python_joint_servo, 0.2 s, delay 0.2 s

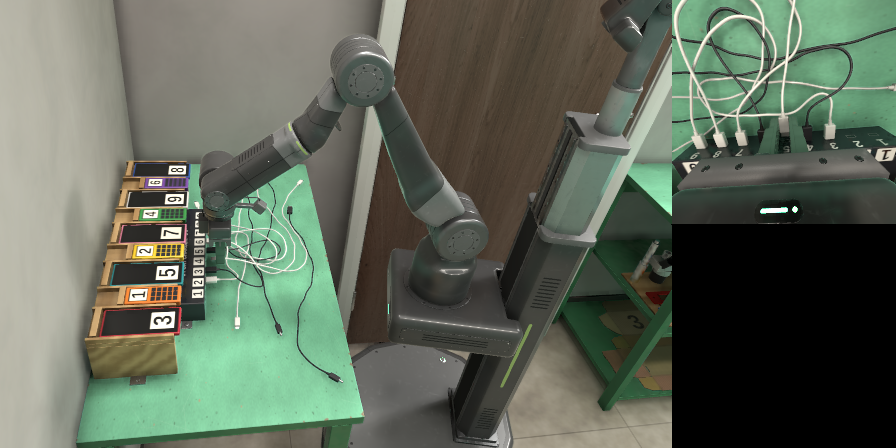R joints -12 44 85 0 52 -2, 577 41 38, 0 0 -100, -24 97 0, 13. Torso joints 357. Camera 335 989 895, -1 -79 -61, -99 -7 11
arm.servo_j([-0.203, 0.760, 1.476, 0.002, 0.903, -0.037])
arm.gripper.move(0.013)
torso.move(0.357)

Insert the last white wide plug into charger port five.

arm.servo_j([-0.205, 0.771, 1.462, 0.002, 0.908, -0.035])
arm.gripper.move(0.000)
